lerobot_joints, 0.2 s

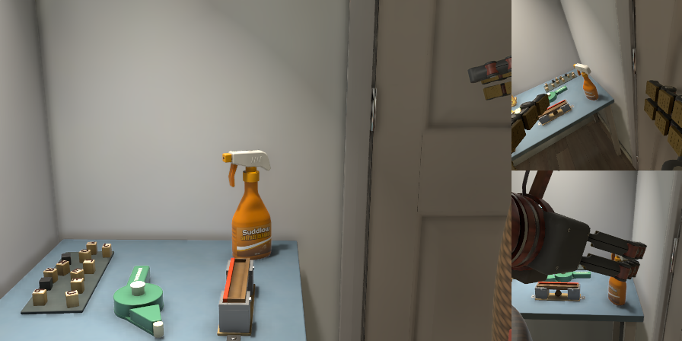R joints 137 -50 71 133 72 78 37, 118 -271 311, 76 -57 -31, -63 -75 -18, 132. Torso joints 130. Base. Camera 591 481 381, -18 -95 -24, -98 19 -1
{"j1.pos": 137.4, "j2.pos": -49.6, "j3.pos": 70.7, "j4.pos": 132.7, "j5.pos": 72.4, "j6.pos": 78.2, "j7.pos": 37.0, "grip.pos": 100, "t1.pos": 130.5, "forward.pos": 0.0, "left.pos": 0.0, "turn_left.pos": 0.0}

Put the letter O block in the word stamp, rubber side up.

{"j1.pos": 135.9, "j2.pos": -50.1, "j3.pos": 70.4, "j4.pos": 132.5, "j5.pos": 71.1, "j6.pos": 78.2, "j7.pos": 35.9, "grip.pos": 100, "t1.pos": 130.5, "forward.pos": 0.0, "left.pos": 0.0, "turn_left.pos": 0.0}
